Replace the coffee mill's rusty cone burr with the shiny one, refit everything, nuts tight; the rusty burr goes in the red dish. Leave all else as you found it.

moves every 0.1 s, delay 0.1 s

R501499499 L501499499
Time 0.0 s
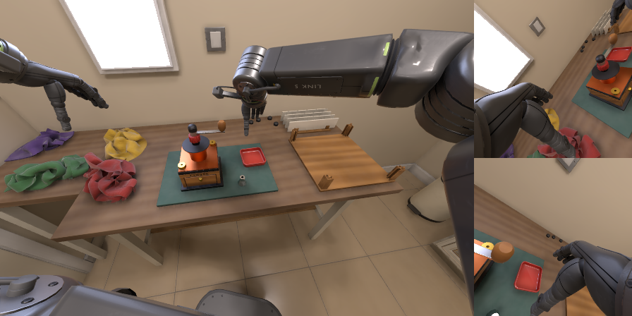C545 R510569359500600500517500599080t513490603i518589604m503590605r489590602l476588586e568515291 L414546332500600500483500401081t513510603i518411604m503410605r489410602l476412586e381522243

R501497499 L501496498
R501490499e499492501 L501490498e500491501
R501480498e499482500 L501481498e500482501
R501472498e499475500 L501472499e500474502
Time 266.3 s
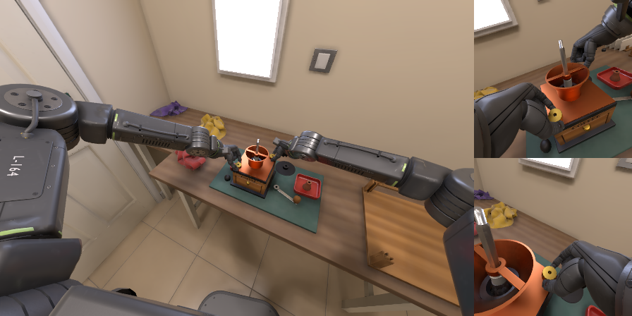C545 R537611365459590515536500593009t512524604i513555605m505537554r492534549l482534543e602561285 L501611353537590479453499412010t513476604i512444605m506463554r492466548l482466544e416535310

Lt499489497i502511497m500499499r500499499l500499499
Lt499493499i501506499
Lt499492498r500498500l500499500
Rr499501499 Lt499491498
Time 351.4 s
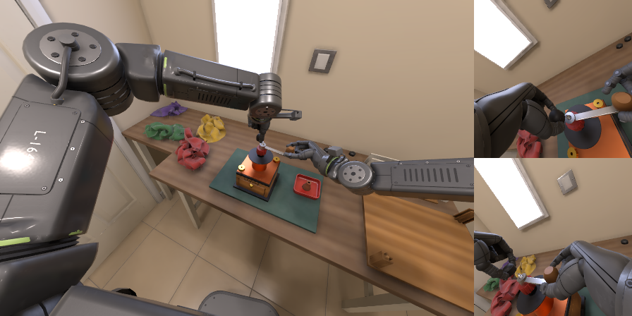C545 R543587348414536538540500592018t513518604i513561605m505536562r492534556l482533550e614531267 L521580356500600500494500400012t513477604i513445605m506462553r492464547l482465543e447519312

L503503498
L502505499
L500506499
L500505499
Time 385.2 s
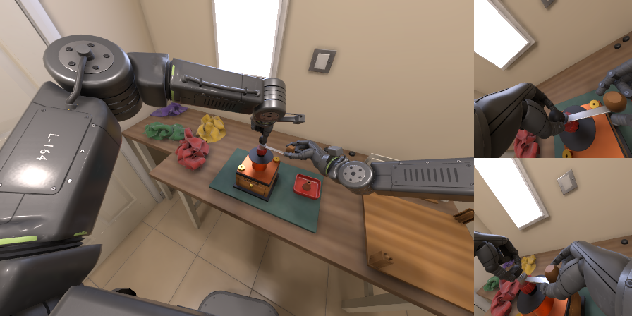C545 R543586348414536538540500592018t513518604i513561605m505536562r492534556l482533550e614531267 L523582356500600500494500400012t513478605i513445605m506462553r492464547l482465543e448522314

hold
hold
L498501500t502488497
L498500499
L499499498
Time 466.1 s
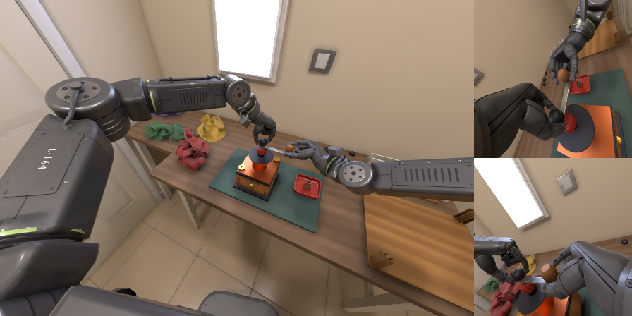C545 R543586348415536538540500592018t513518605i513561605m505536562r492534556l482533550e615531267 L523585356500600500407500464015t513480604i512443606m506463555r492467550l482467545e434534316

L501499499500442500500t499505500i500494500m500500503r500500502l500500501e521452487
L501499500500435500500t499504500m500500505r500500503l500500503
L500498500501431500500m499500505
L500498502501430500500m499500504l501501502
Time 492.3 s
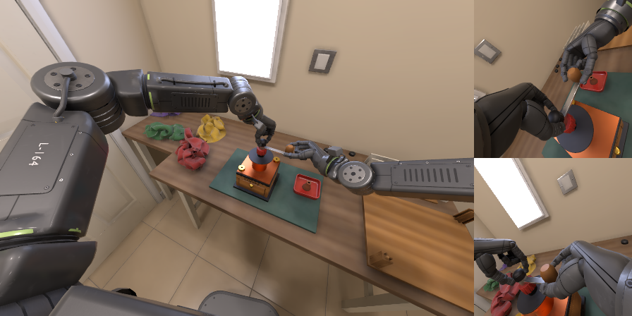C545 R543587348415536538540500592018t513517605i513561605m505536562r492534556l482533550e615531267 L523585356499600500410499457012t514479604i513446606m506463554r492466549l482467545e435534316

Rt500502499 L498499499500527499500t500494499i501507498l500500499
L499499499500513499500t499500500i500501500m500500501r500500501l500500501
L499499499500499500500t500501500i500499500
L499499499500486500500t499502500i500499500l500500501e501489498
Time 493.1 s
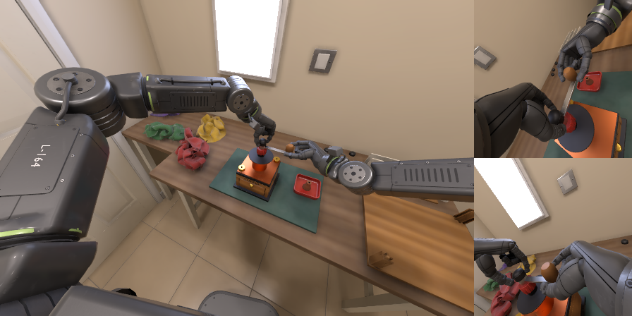C545 R543586348415536537540500592018t513518604i513561605m505536562r492534556l482533550e615531267 L523585356499600499422499437019t514483604i513441606m506463556r492466550l482466545e436528314

L501498500501432499500m500500505r500500502l500500501e543464490
L500499501501430499500i500499500m500500504r500500502l500500501
L500499501502433500500l500500501e556485493
L499499501501438501500r500500502l500500501
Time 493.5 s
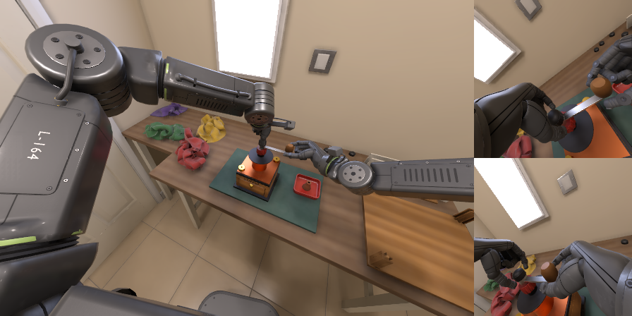C545 R543587348414536538540500592018t513518605i513561605m505536562r492534556l482533550e614531267 L523585357501600499492499400023t513485604i513437605m506463561r492467553l482466546e451518312

L499498500501450501500t500495500i500505500m500500501r499500503l501501504e549495492
L499499498500465501500i500506500e538496492
L499499498500480500500t500495500i500506500
L499499498500491500500t500496500i500506500
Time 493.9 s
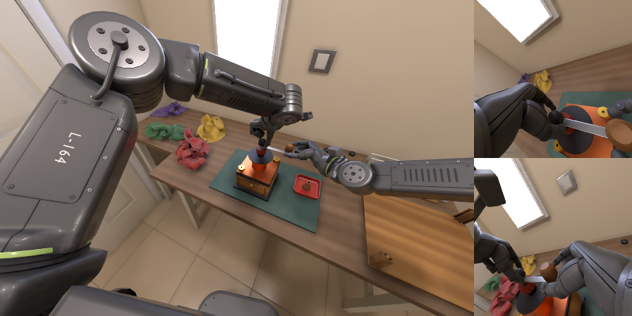C545 R543587348414536538540500592018t513518605i513561605m505536562r492534556l482533550e614531267 L523585357500600500539499408015t513480604i513442606m506463562r491467556l482467550e464516309

Lt499496500i500506500
Lt500499500i500502500
L499500499500505500500t500496499i501505498r500499499
L499500498500515500500t500492498i501510497m500500498r500500498l500500498e491497500
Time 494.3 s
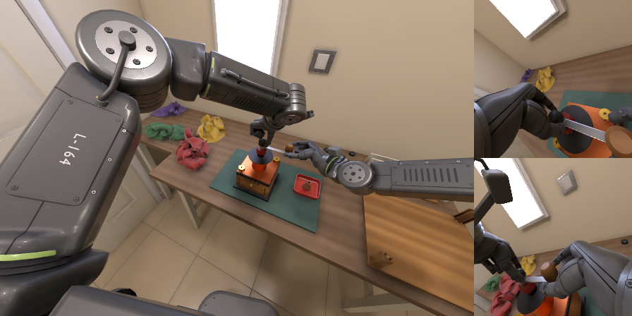C545 R543587348414536538540500592018t513518605i513561605m505536562r492534556l482533550e614531267 L523585357500600500540500408013t513479605i513444606m506463562r491467556l482467550e465516309

L499500498500529500500t501489497i502511496m500500497r500500497
L498499498500543500500t501489497i502512497l501500498e460506509
L498499498500554500500t500488497m500500497r500500498l501500498e446518514
L498499498500561499500r500500498
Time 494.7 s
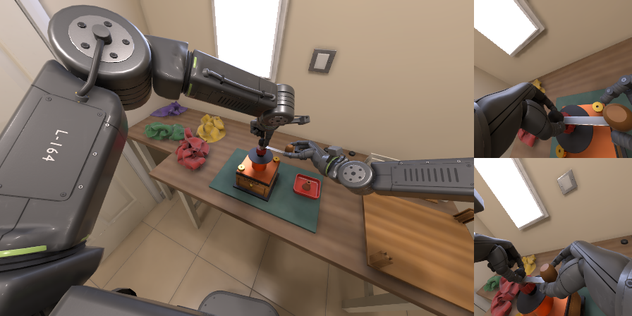C545 R543586348414536537540500592018t513518605i513561605m505536562r492534556l482533550e614531267 L523585357499600499497499400011t514478604i513445605m506463559r491467553l483467548e453517311

L498500498500565499500i501512496m500500497r500500498l500500498
Rt500500499 L498499498500566499500r500500498l500500498
L498499498501565499500
Rt500501499 L498499499501561498500m500500498r500500498l500499498
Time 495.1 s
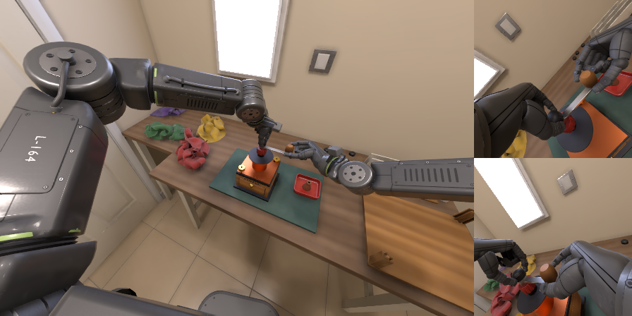C545 R543586348415536538540500592018t513517604i513561605m505536562r492534556l482533550e615531267 L523585356498600499429498430011t514478604i513446605m506463556r492467551l482467545e437527314

L498499500500552498500
Rt500501500 L498499500500541498500e499531508
L498499499500527498500m500499498r500499499l500499499
L499499499500514499500
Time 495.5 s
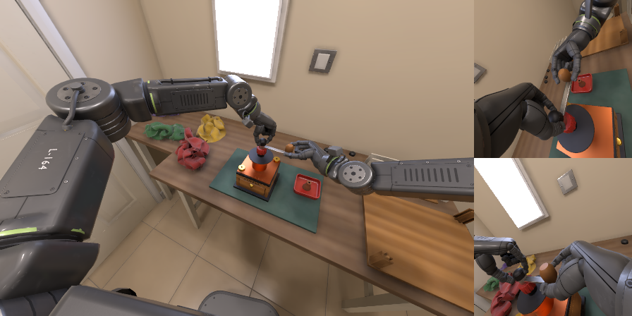C545 R543586348415536538540500592018t513518604i513561605m505536562r492534556l482533550e615531267 L523585356500600500403500475011t514478604i513446605m506463554r492467549l482466544e434538317

hold
hold
Lt498489497r500499499l500499499
hold
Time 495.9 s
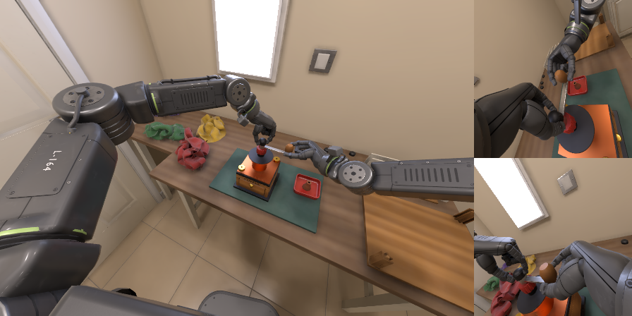C545 R543586348415536538540500592018t513518604i513561605m505536562r492534556l482533550e615531267 L523585356500600500402500480012t514478604i513446605m506462553r492466548l482465543e435539317

hold
Lt499493498i501508498
L499500499500497500500t500498500i500503500
L500500499500490500500t501500500i500499500
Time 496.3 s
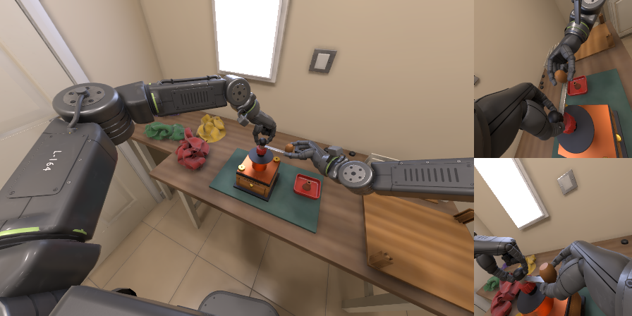C545 R543586348415536538540500592018t513518604i513561605m505536562r492534556l482533550e615531267 L523585356500600500402500479012t513479604i512445605m506462553r492465548l482465543e435538317

L500499499500479500500t500501500i500499500
L500499499500463500500t500502500i500498500
L500499499500448500500t500502500i500498500e512457489
L500499499500438500500t500505500i500494500m500500501r500500501l500500501
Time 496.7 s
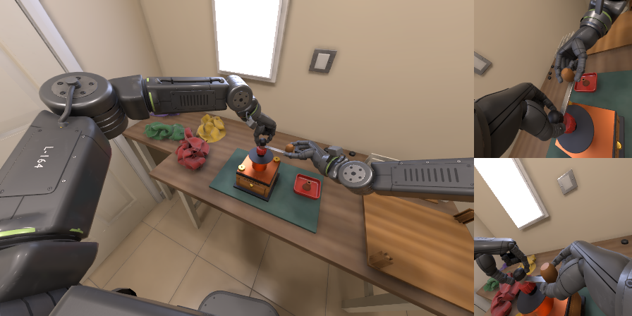C545 R543586348415536537540500592018t513518604i513561605m505536562r492534556l482533550e615531267 L523585356499600499417499445016t513481604i512443606m506462553r492465548l482465543e435530315

L500499500501432500500i500493499m500501504r500502503l500501502
L500498501501430499500t499503500i500495500m500502506r500501505l501502505e547470491
L500498502502431500500i500498500m499501506l500501503
L499498501501436500500m499500505r500501503l501501504
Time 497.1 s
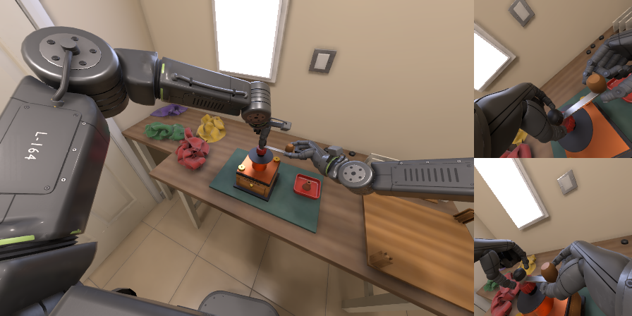C545 R543586348414536538540500592018t513518604i513561605m505536562r492534556l482533550e615531267 L523585357500600499482499402022t513485604i512436605m506464559r492466552l482466547e449518312

L499499500501443501500t500496500i500503500m500500504r500500504l500501503e553495493
L499499498501458500500t500495500i500505500
L499499498500472500500t500495500i500505500m500500501r500499502e532495492
L499500498500485500500t500496500i500505500
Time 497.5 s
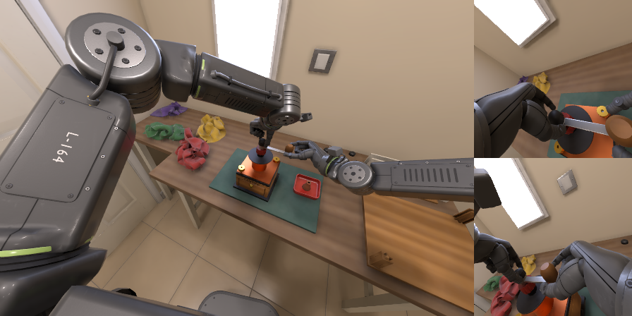C545 R543587348414536538540500592018t513518604i513561605m505536562r492534556l482533550e614531267 L523585357500600500536500407016t513480604i513440605m506464562r492466556l482467550e463516310

Lt500496500i500505500
Lt500496500i500505500
L499499499500502500500t500501500i500502500
L499499499500510500500t500496499i501505499r500500499
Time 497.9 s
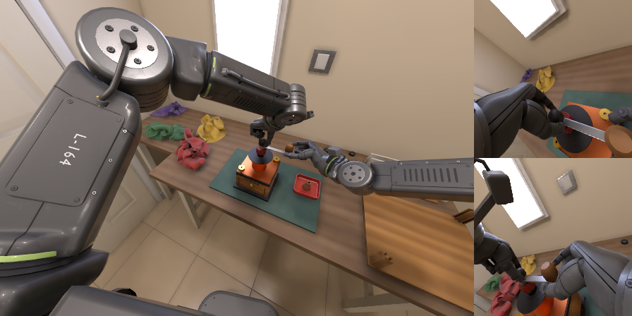C545 R543587348414536538540500592018t513518604i513561605m505536562r492534556l482533550e614531267 L523585357500600500541500409013t513479605i512443606m505464562r492466556l482467550e465516309

L499499499500521500500t501491497i502510497m500500498r500500497l501500498
L499500498500537500500t501487497i502512497m500500497
L499500498500549500500i501511497e452513512
L498499497500559500500i501512497m500500497r500500498l501500498
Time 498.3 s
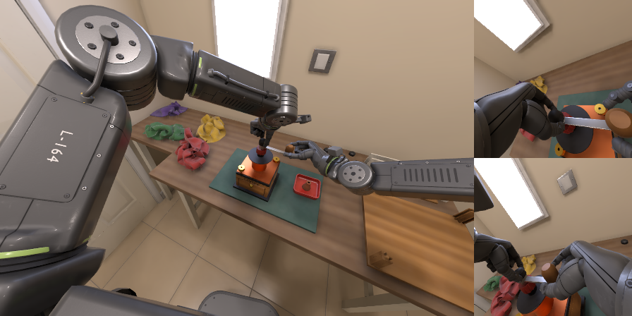C545 R543587348414536537540500592018t513518604i513561605m505536562r492534556l482533550e614531267 L523585357500600500506500400011t513477604i513444605m505464560r492466553l482467548e456516310

L498499498500563499500r500500498
L498499498500566499500m500500497r500500498l500500498
L498500498500566499500
Rt500500501 L498499499500563499500t499489497i502512496m500500497r500500498l500500498
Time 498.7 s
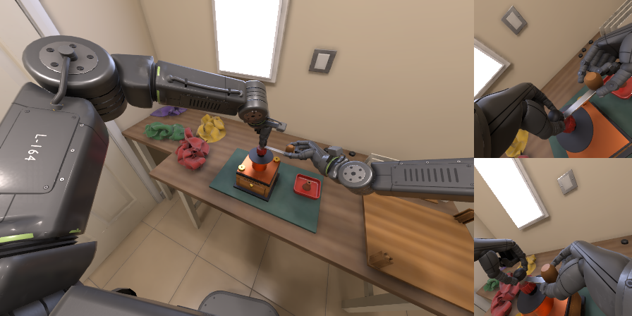C545 R543586348415536537540500592018t513518604i513561605m505536562r492534556l482533550e615531267 L523585356499600499435499424010t514477604i512444606m505464556r492466551l482467546e439525314

L498499499500557498500
L498499499500546498500
L499499499500534498500t499492498i502509498m500500499r500500499l500499499
L499499499500519499500t500497499i501503499m500499500l500499500
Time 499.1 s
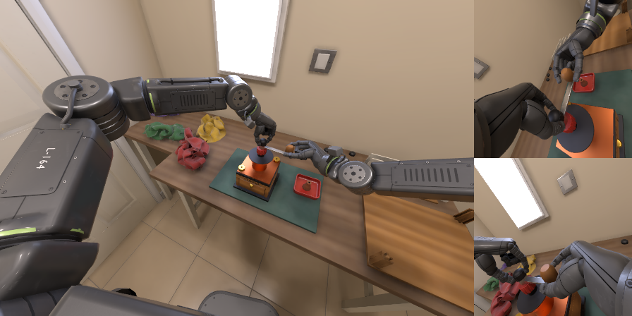C545 R543586348415536538540500592019t513517605i513561605m505536562r492534556l482533550e615531267 L523585356500600500404500472011t514477604i513444605m505464554r492466549l482467544e434538317

Rt500501499 L499499499500506500500t500501500i500499500m500500501r500500501l500500501e503503501
Rt500502499 L499500498500492500500t500501500r500500501
Rt500501499 L500499499500480500500t500502500i500499500
L500499499500463500500t500503500i500498500
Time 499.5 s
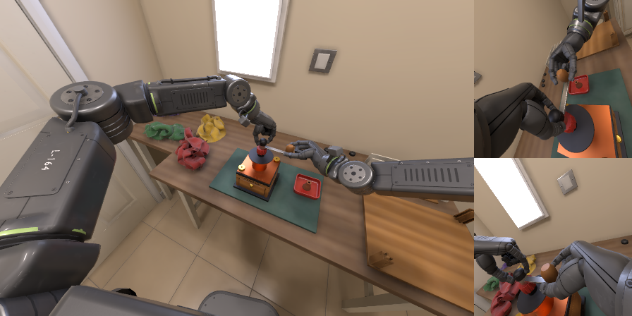C545 R543586348415536538540500592017t513519604i513561605m505536562r492534556l482533550e615531267 L523585356500600500405500469013t515479604i513442605m505464555r492467550l482467545e434536317

L500499499500448500500t499506500i500494500m500500501r500500501l500500501e513458490
L500499499500438500500m500500504r500500502l500500502
L500499500501433499500t499503500m500500505l500500503
L500499501501431500500t499501500i500499500m500500505r500500502l500500503e548469491
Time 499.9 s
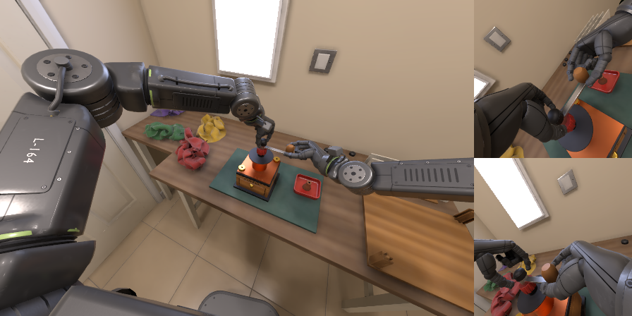C545 R543586348414536538540500592017t513518604i513561605m505536562r492534556l482533550e615531267 L523585356499600498444498417021t514484604i513437605m505464559r492467552l482467547e440523313

L500499502502431500500l500500503
L500498501502435501500m500500502r500500502
L499498500501443501500t499497500i500503500r499500503e553494492
L499498499501458500500t499495500i500505500
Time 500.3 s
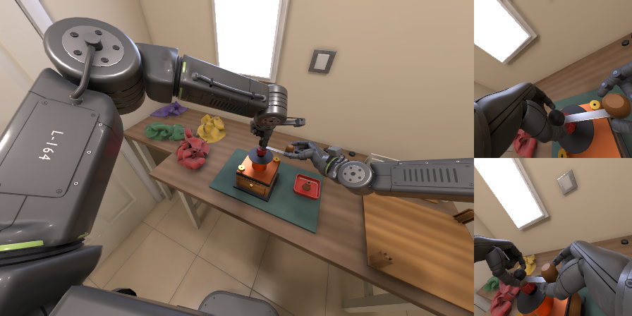C545 R543587348414536538540500592017t513518604i513561605m505536562r492534556l482533550e614531267 L523585357500600499517499402021t513484604i513437605m505464562r492467554l482467550e457517311

L499499498500472500500i500505500e531495491
L499500498500485500500t500496500i500506500
Lt500496500i500506500
L499499499t500501500i500506500
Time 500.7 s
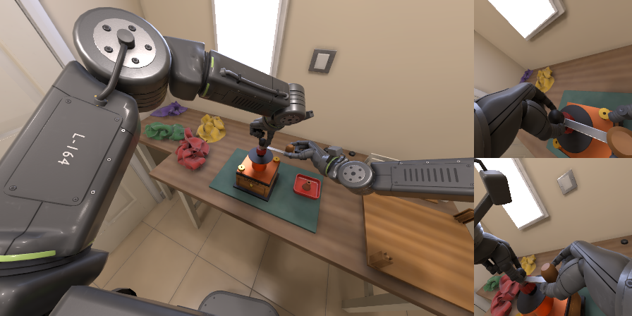C545 R543586348414536538540500592017t513518604i513561605m505536562r492534556l482533550e614531267 L523585357500600500541500409013t512479605i513444606m505464562r491467556l482467550e465516309

L498499499500502501500t500499500i500502500
L499499499500510500500t501494499i501506498r500499499
L499499499500521500500t501488497i501509497m500500498r500500498l500500498
L499500498500537500500t502486496i502511496m500500497r500500497l501500498
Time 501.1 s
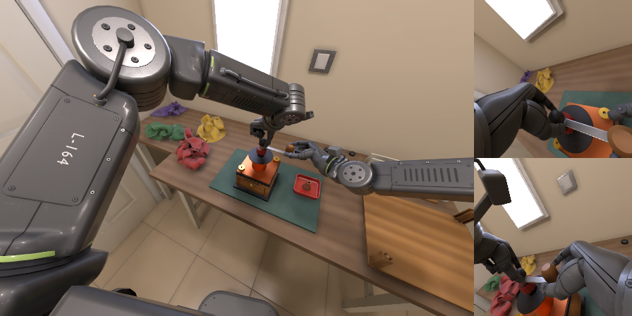C545 R543586348414536537540500592017t513518604i513561605m505536562r492534556l482533550e614531267 L523585357500600500532500405012t513479604i513445605m505464562r491466555l482467549e463515309

L499499498500549500500t501488497e451514513
L498499498500559499500t500488497i502513496m500500497r500500498l501499498
Rt500500501 L498499498500563499500m500500497r500500498
L498499498500566499500r500500498l500500498
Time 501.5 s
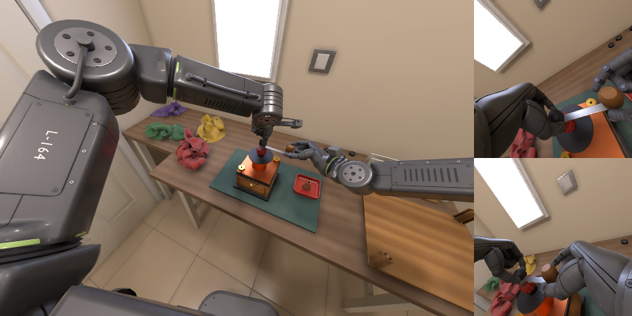C545 R543587348414536537540500592018t513518604i513561605m505536562r492534556l482533550e615531267 L523585357499600499469499405011t514478604i513445605m506464558r491466552l482466547e446520313

L498499498500566499500m500500497r500500498l500500498
L498499498500562499500
L498499499501557498500t499489497m500500498r500499498l500500498e483539509
L498499499500546498500
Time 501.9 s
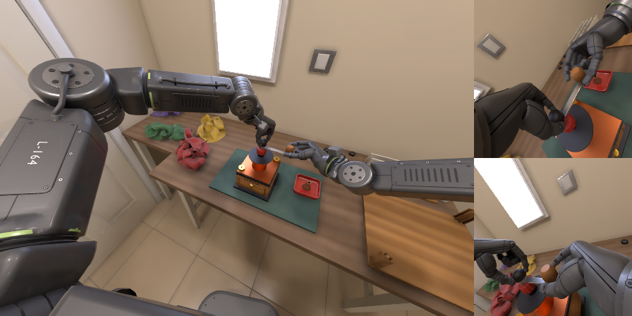C545 R543587348415536538540500592018t513517605i513561605m505536562r492534556l482533550e615531267 L523585356499600500413499451011t514478604i513445605m506464555r492466550l482466545e435532316

Rt499501499 L499499499500534498500t498489497m500499498r500499498l500499498
L499499499499520499500
hold
hold
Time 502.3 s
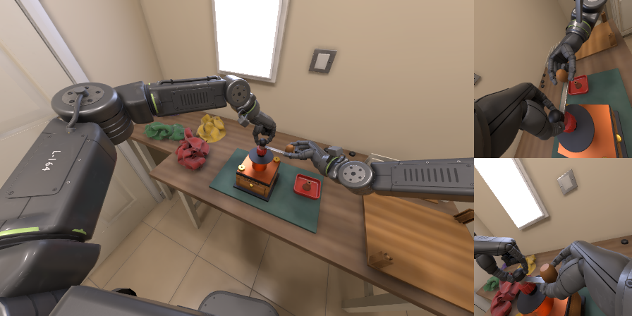C545 R543587348415536538540500592018t512518604i513561605m505536562r492534556l482533550e615531267 L523585356500600500402500480011t513478604i513445605m506463553r492465548l482465543e435539317

Rt500501500 Lr500499499
hold
hold
L500499498500499500500t499494499i501507499
L500499498500497500500t501500500i500501500r500501500
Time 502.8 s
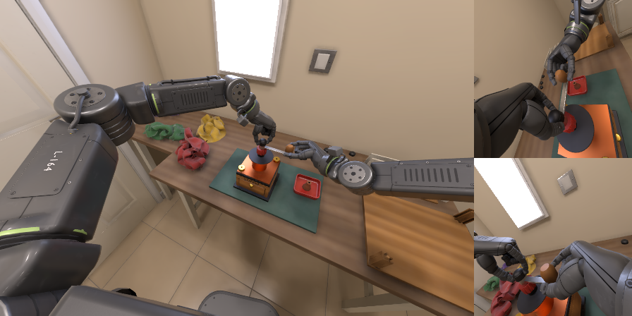C545 R543586348415536538540500592018t512518604i513561605m505536562r492534556l482533550e615531267 L523585356500600499402500480012t513478604i512445605m506463553r492465547l482465543e435539317

L500499499500489500500t500501500i500499500
L500499499501479500500t500501500i500498500
L500499499500463500500t500502500i500498500e503468492
L500499499500448500500t500502500i500497500
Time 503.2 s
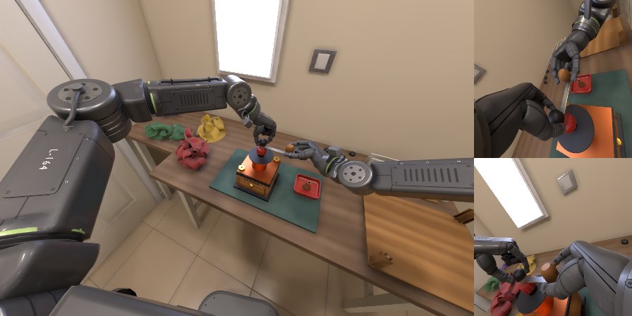C545 R543586348415536537540500592017t512518604i513561605m505536562r492534556l482533550e615531267 L523585356499600500409499459015t513480604i512443606m506463553r492466547l482465543e434534316

L500499499500438500500t500506500i500495500m500501504r500500503l500501503
L500499500501433500500t500504500i500495500m500500505r500501503
L500499501501431500500m500500505r500501506l501501505e547471491
L500498502502431500500m500500505l500500503
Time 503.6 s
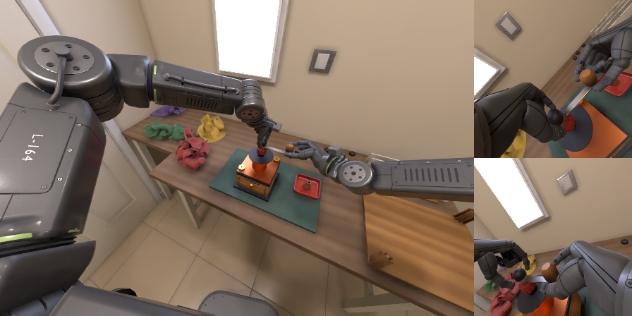C545 R543586348414536538540500592017t512518604i513561605m505536562r492534556l482533550e615531267 L523585357500600498462498408022t513485604i512437606m506463557r492467551l482466546e444520312

L500498501502435500500m500500504l500500502
L499498500502443500500t500496500i500504500m500500504r500499503l500501503e551496494
L499499498501458500500t500495500i500506500e542496493
L499499498500472501500t500495500i500506500e532495492
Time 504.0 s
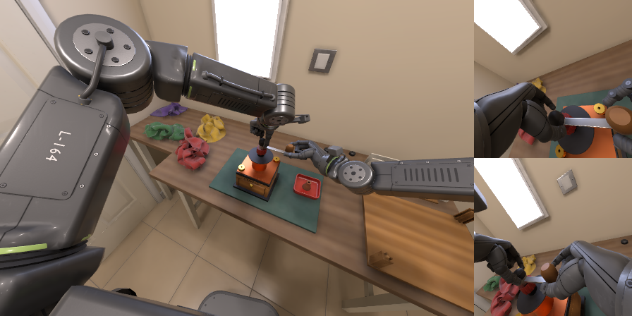C545 R543586348414536538540500592017t512518604i513561605m505536562r492534556l482533550e614531267 L523585357501600500529500404018t513482604i512440606m506463562r492466555l482467550e461517310

L499500498500485501500t500496500i500507500
Lt500496500i501507500
L499499499500499500500t500501500i501505500
L498499499500502500500t500496499i501506498m500500499r500500499l500500499
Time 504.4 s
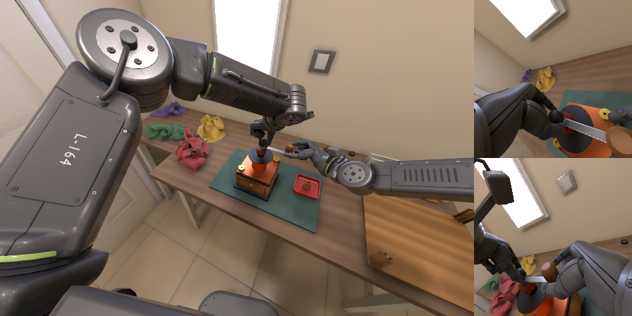C545 R543587348414536538540500592017t512518604i513561605m505536562r492534556l482533550e614531267 L523585357500600500542500409013t512480605i513445606m506463563r492466556l482468550e465516309

L499499499500510500500t501491498i501509497m500500497r500500498l501500498
L499500498500521500500t501486497i501511496r500500497
L499500498500536500500m500500497l501500498
L499499498500549500500t501487497i502512496m500500497r500500498l501500498e454509510
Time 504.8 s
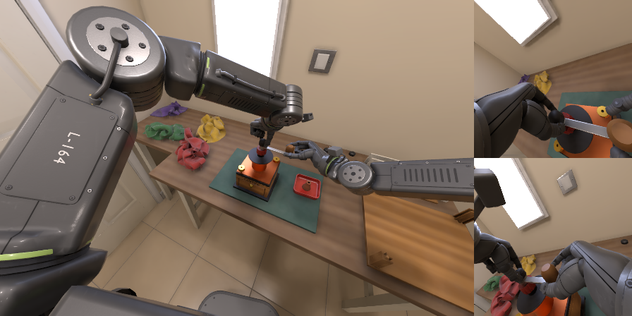C545 R543587348414536537540500592018t512518604i513561605m505536562r492534556l482533550e614531267 L523585357500600500521500402012t513479604i513446605m506463560r492466553l483468548e460515309

L498499498499559500500r500500498
Rt501500500 L498499498499564499500m500500497r500500498l500500498
L498500498500566499500e451525509
L498499498500566499500t499488497m500500497r500500498l500500498
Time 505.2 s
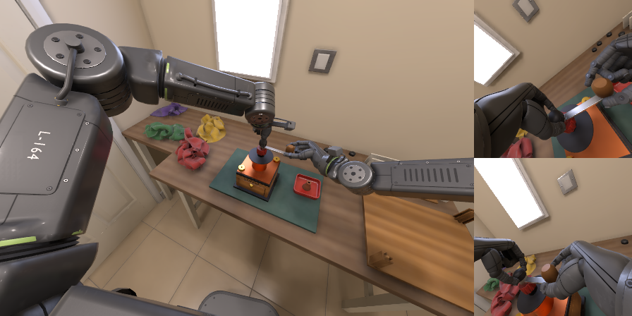C545 R543587348414536537540500592018t513518604i513561605m505536562r492534556l482533550e615531267 L523585356499600499451498413011t514478604i513446605m506463556r492466551l483467546e442521313

L498499498501562498500
L498499499500557498500t498488497i502513496m500500498r500500498l500499498
L498499500500546498500
L499499499500535498500
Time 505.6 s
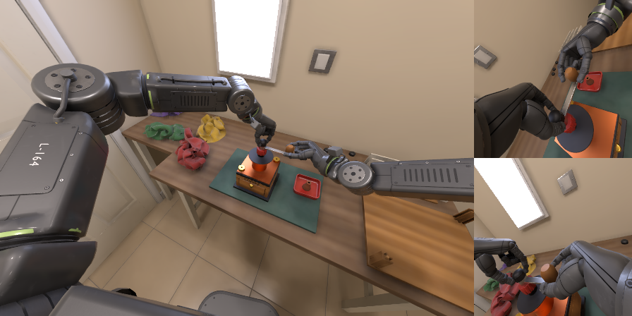C545 R543587348415536538540500592018t513517604i513561605m505536562r492534556l482533550e615531267 L523585356499600500407499463011t515478604i513446605m506463554r492466549l482467544e435534316

Rt499501500 L499499499500521499500m500499499r499499499l500499499
hold
Lt494489497
Rt499503500
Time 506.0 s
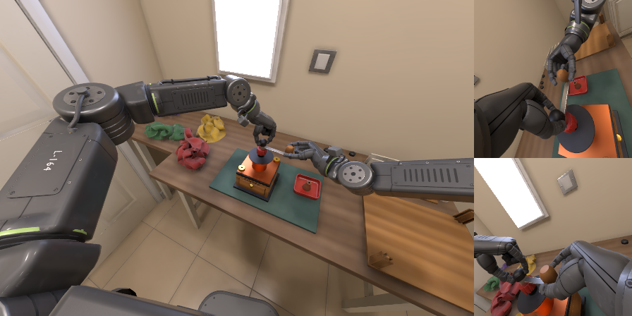C545 R543587348415536538540500592020t513516605i513561605m505536562r492534556l482533550e615531267 L523585356500600500402500480011t517477604i512445605m506462553r491465548l482466543e435539317

Rt499504500 Lr500499499l500499500
hold
Rt499504499 Lt496495499i501507499
Rt499504499 Lt501500500i500501500r500501501l500501500
Rt500504499 Lt500501500i500499500
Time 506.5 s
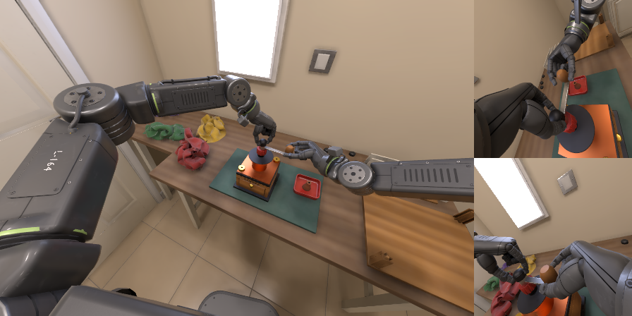C545 R543587348415536538540500592019t512517605i513561605m505536562r492534556l482533550e615531267 L523585356500600500402500480012t517478604i512444606m506462553r491464547l482465543e435539317

Lt500502500i500499500
Lt499502500i500498500
Rt500499500 Lt499503500i500498500
Lt498508500i500492499m500501503r500500502l501501503
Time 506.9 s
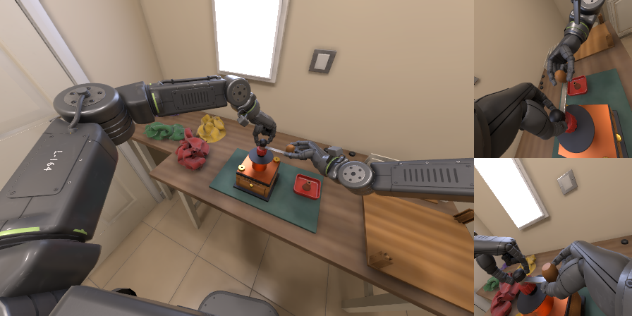C545 R543587348415536538540500592016t512520604i513561605m505536562r492534556l482533550e615531267 L523585356500600500402500480015t517480604i512442606m506462553r492466548l481466543e435539317

Lt497506500m500500505r500501503
Rt500499500 Lt497504500m499500505l501502503
Lm499500505l500500504
Lt498500500m500501504r500500502l500500503
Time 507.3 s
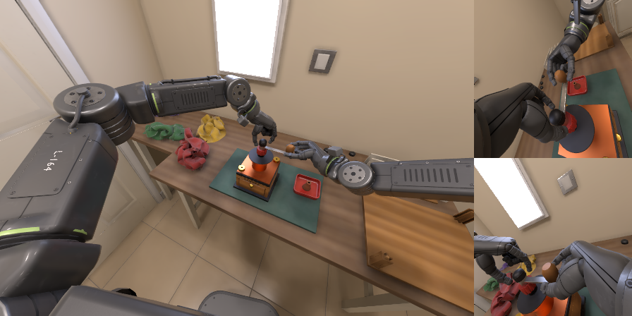C545 R543587348415536538540500592017t512519604i513561605m505536562r492534556l482533550e615531267 L523585356500600500402500480025t514486605i512435605m505462558r492466551l482468546e435539317

Lt499500500m500501504
Lr500500502l500500502
Lr500500502
L499499499498494498500
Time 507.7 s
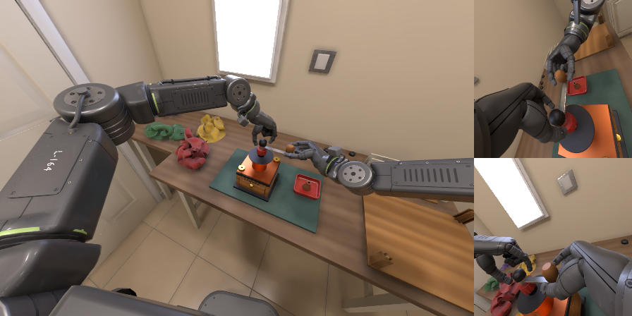C545 R543587348415536538540500592017t512518604i513561605m505536562r492534556l482533550e615531267 L523585356500600500402500480025t513486605i512435605m505464562r492467554l482467550e435539317

L498499500494482495500r500500502e494493497
L497499501491470493500
L496499501488461491500
L495498501486456489500
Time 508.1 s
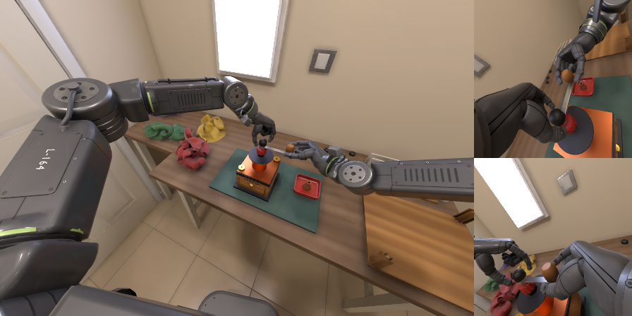C545 R543586348414536537540500592017t512518604i513561605m505536562r492534556l482533550e615531267 L523585356508599492412503453025t513486605i512434605m505464562r492467556l482467550e432535316

L495498501485453488500e494475491
L495499501484454484500e494477491
L495500500483458478500
L495502499484463471500
